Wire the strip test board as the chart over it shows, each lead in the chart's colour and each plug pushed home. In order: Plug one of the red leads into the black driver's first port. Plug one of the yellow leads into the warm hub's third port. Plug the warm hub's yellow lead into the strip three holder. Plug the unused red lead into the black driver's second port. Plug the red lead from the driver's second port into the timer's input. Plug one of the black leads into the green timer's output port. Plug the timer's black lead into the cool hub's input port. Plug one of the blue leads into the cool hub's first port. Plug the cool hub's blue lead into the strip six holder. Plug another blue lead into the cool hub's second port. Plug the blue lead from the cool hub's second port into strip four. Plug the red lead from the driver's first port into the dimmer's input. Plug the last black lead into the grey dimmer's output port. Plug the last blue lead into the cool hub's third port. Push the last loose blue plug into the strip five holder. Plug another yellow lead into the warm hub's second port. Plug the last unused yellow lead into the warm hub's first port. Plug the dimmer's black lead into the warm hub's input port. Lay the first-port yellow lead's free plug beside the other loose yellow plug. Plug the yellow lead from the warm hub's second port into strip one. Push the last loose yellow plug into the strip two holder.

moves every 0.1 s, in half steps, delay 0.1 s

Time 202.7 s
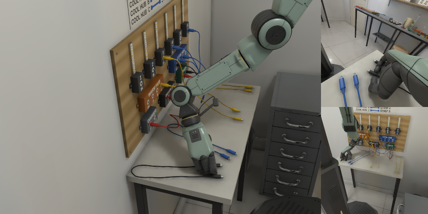C532 R532697463531595504502504400005t522538628i524574630m508552590r486549580e577589492

Rt501511495i502490495
Rt501513494i502488494m500500496r500500497
Rt501509497i501492497m500500496r500500497
Rt501505499i501494498m500500496r500500497
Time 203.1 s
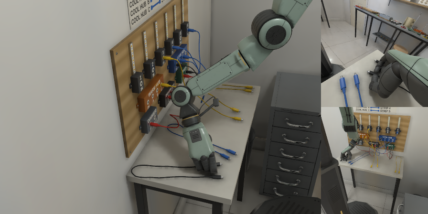C532 R533697463531595504502504400000t523544626i525569628m508552585r486549575e577589492

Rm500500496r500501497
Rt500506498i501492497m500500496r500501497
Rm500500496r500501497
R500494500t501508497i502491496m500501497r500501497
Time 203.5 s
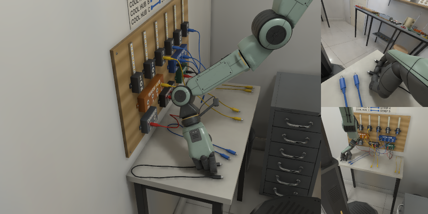C532 R533697463531595504502504400000t523544627i525569629m508552580r486550571e577589492

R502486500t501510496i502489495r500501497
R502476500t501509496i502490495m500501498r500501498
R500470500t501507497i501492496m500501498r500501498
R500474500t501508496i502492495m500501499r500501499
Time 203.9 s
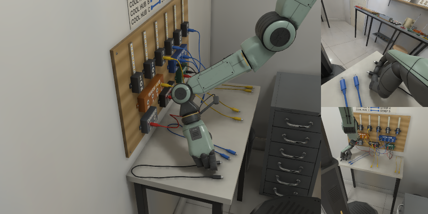C532 R533694463531595504501504400000t522544627i525569630m508553577r486551568e581591492

R500482500t501510495i502490494
R500490500t501509496
Rt501507497i501492496
hold
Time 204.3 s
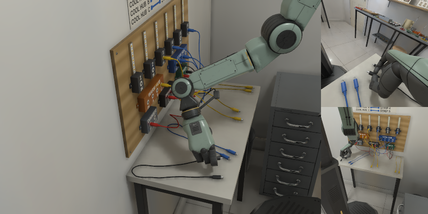C532 R533689463530595504502504400000t522544627i524569630m508554575r486552567e585593492

hold
R502496500502504498500
R502490500506508497500
R504484498510518495500
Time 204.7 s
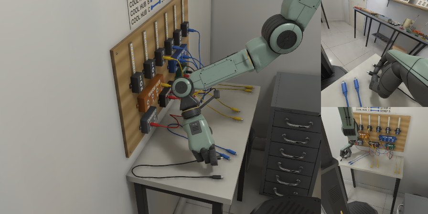C532 R533689463531595505500505400000t522544627i524568630m508554575r486552567e585593492

R506478495511532493500
R505472493513544493500t501508497i502491495
R505470493513552493500t501510495i502490493
R504470496513562493500t502512494i503488492
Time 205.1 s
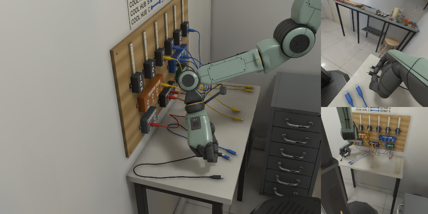C532 R534683462538593504473515405000t522544628i525568630m508554575r486552567e595597492

R502470500511570491500t502514493i503486491
R501472506509574489500t502516492i503484490
R499476510509574489500t502518490i502482488
R495480515509574489500
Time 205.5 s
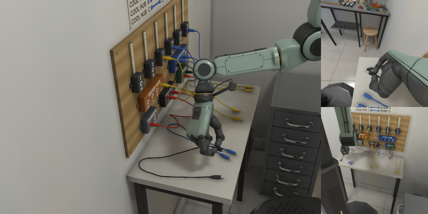C532 R535676462543590490430526433000t522545628i525568630m508554575r486552567e610601493

R494484519507572489500
R492486523505570491500
R492488523505568491500
R490490521505568491500
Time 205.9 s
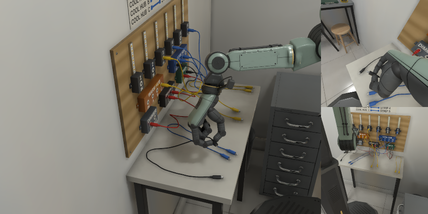C532 R533673465539587471408534481000t522545628i525569630m508554575r486552567e622602493

R490494521505566493500
R488498523505564493500
R486500523506564495500
R484500522506564495500
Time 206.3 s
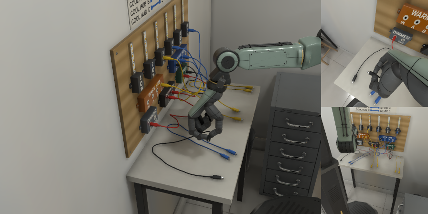C532 R530671470525587457413539528000t522545628i525569630m508554575r486552567e629602493

R482502524506564497500
R478502524504564498500
R473502527504564500500
R465502530504566500500
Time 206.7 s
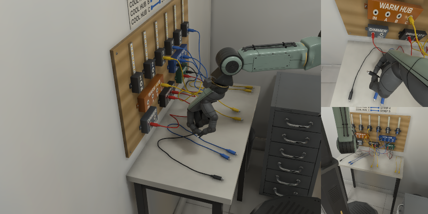C532 R525671475504588452438540567000t522545628i525569630m508554575r486552567e630602493

R459502530504568500500
R449500533506568501500
R443498538506570503500
R439496538504568504500
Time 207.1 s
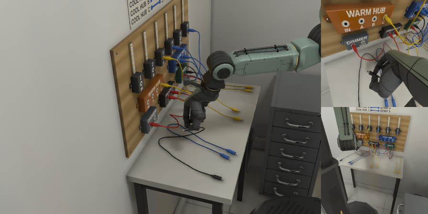C532 R513672483479589459479537591000t522545628i525569630m508554575r486552567e622602492

R437496536502566504500
R441494534500558504500
R451492529498548502500t503517491
R464492522498536502500
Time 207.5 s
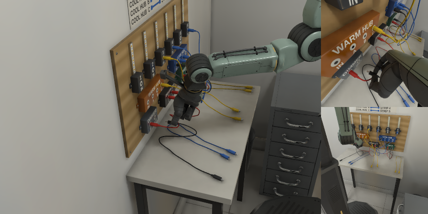C532 R500671491461588474522536591000t522545628i525569630m508554576r486552567e606600490

R477494514498524500500
R489496507498512500500
Rt503514493i502485490
Rt503509496i502489493m500501498r500501499
